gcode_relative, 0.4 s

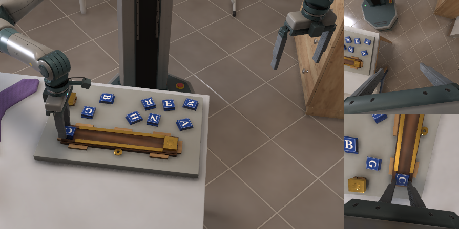R 580 -438 56, 6 -2 -100, 93 -37 6, 40. L 699 256 319, 0 0 -100, 0 100 0, 128. Base. Camera 1513 -417 1133, -63 23 -74, 28 96 6

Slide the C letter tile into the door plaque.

T1 G91 G1 X6.1 Y9.4 Z-1.7 A0.9 B2.4 C0.0 S29.8
